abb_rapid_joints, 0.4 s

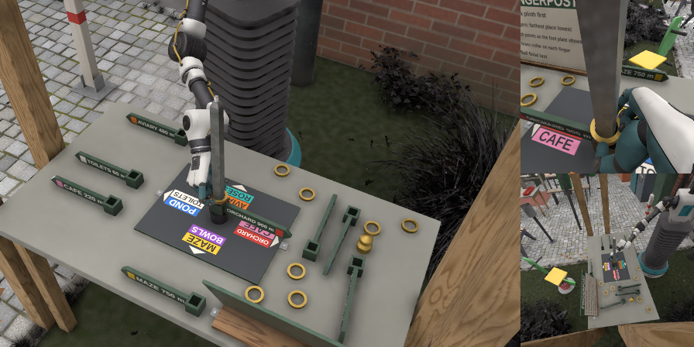R joints 22 39 59 21 -38 72, 550 -622 92, 55 21 -81, 34 -94 -1, 28, tips 16 18 107, 16 76 108, 7 46 62, -10 43 56, -22 42 51. Torso joints 344. Base. Camera 1257 -1210 1187, -47 49 -73, 69 72 4
MoveAbsJ [22.2,39.5,58.9,20.7,-37.6,71.7], vmax, fine, tool0;
g_MoveTo 27.6;
Set_thumb [16.5,18.5,107.0];
Set_index [16.1,76.5,107.5];
Set_middle [6.6,45.5,62.4];
Set_ring [-9.9,43.1,56.1];
Set_little [-21.8,41.6,50.6];
Set_torso [343.6];
Set_base [0.0,0.0,0.0];

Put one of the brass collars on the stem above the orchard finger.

MoveAbsJ [23.5,38.1,55.3,20.0,-35.1,70.5], vmax, fine, tool0;
g_MoveTo 12.6;
Set_thumb [16.8,27.5,104.0];
Set_index [17.7,65.5,104.5];
Set_middle [6.6,45.2,62.8];
Set_ring [-10.0,42.9,56.0];
Set_little [-21.5,41.7,50.5];
